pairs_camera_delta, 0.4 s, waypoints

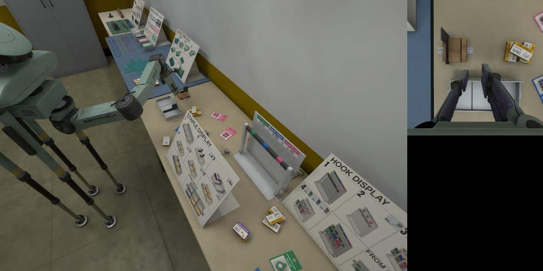R -188 -297 1292, 30 51 81, 47 66 -59, 27. Base. Camera 847, -2 -68 -73

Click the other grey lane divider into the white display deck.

position x=+36 y=-85 z=+92 rotation rx=-1.3 ry=+0.4 rz=-0.4 | base forward=+0 left=+0 turn_left=+0.0
